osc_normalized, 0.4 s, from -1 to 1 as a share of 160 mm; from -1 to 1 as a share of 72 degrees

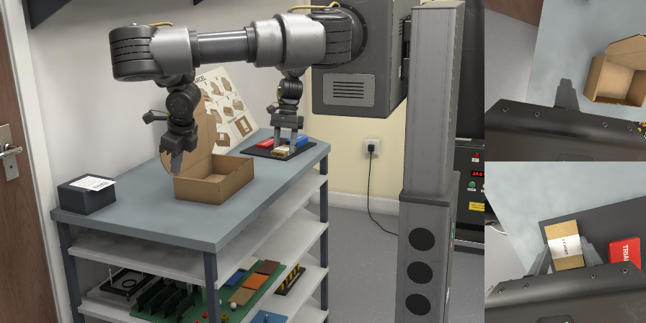R 439 -388 27, 4 25 -97, 98 -17 0, 54. L 494 218 151, 32 -16 -93, 0 -98 17, 0. Base. Camera -297 1376 628, 43 -84 -32, -90 -44 -5

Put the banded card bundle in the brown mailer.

[0.021, 0.043, 0.231, 0.001, -0.002, -0.067, 0.25, 0.000, 0.000, 0.000, 0.000, 0.000, 0.000, 1.00, 0.000, 0.000, 0.000]
